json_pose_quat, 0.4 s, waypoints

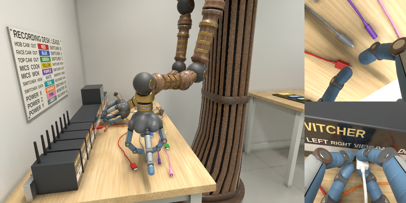R 706 7 48, 91 -5 -42, -28 -81 -52, 14, tips 0 -16 179, 17 -2 179, -1 17 179, -16 0 179. L 492 513 55, 1 0 -100, -100 1 -1, 23, tips 0 21 163, 143 0 160, 0 -21 163, -144 0 159. Base. Camera 556 1164 436, -14 -96 -25, -99 15 -3
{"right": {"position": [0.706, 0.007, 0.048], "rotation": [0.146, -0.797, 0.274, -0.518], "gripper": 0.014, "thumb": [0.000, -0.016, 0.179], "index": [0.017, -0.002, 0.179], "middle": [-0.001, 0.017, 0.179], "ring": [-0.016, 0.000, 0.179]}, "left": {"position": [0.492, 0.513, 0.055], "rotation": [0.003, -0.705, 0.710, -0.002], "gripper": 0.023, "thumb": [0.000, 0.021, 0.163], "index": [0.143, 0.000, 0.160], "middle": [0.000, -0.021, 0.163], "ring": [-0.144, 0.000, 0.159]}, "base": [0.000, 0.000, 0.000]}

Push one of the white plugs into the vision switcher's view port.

{"right": {"position": [0.706, 0.006, 0.043], "rotation": [0.136, -0.815, 0.278, -0.490], "gripper": 0.000, "index": [0.005, 0.011, 0.172], "middle": [0.009, 0.003, 0.171], "ring": [-0.017, 0.000, 0.179]}, "left": {"thumb": [0.000, 0.022, 0.163], "index": [0.147, 0.000, 0.156], "ring": [-0.146, 0.000, 0.158]}}
